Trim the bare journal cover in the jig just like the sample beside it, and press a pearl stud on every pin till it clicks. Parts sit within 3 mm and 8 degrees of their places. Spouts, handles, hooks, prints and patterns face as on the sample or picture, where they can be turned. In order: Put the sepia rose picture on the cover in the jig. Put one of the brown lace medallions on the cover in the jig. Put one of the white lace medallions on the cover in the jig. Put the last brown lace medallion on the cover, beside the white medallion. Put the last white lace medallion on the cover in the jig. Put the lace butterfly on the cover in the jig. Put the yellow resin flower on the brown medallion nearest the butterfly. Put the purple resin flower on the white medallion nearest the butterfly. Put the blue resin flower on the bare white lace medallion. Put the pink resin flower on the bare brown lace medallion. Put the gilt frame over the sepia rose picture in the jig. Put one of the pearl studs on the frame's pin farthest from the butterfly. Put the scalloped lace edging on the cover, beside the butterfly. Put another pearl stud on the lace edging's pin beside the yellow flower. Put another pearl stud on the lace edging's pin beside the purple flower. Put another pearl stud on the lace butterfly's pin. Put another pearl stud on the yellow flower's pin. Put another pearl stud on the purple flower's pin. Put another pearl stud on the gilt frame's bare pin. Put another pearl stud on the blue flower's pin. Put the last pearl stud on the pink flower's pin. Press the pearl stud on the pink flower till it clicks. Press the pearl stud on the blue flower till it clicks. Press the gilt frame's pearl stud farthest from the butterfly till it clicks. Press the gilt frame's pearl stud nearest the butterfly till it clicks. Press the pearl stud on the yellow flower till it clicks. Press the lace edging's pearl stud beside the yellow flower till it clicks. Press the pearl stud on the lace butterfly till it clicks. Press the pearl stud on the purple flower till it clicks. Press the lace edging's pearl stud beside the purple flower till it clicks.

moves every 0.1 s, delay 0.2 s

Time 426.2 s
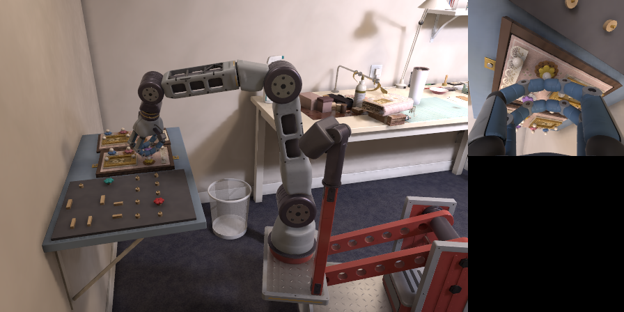C527 R427631517477594525428500431000t519493631i518504630m482506631r482494630e536567498

R525504507t500501499i500498499m500497498r500503498
R517508505
R508511502r500502498
R503512501i500498498m500497498
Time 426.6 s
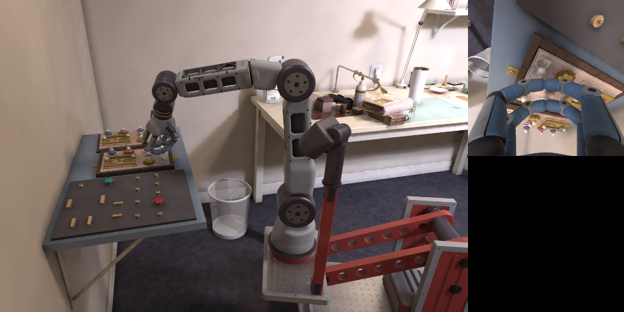C527 R437632520476594525428500431000t519492631i518504630m482506631r482494631e545566498

R501511501t500501498
R500510500i500498499m500498498
R500513500t500503498i500496499m500495497r500505497
R500515500t500504499
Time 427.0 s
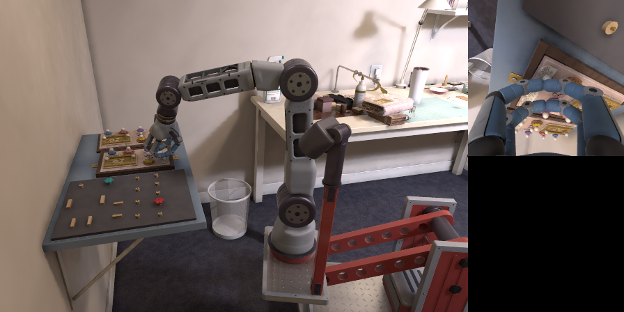C527 R439635520476594525428500431000t519491630i518504628m482506631r482493630e547566498

R499515501
R499502501t500505500r500505498
R497489502i500496503
R487483507m500494497
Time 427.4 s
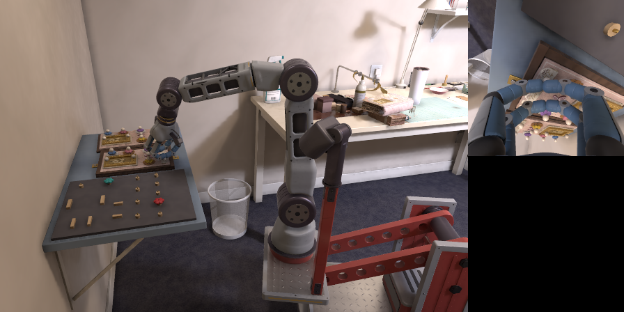C527 R439636520477594524428500431000t519491629i518503625m482506630r482494630e547565498

R477484513t500505498i500494499m500493497r500507497
R470493517t500506497i500494497
R469500517i500493496m500492496r500508496
R476508513t500506496i500492496m500491495r500509495
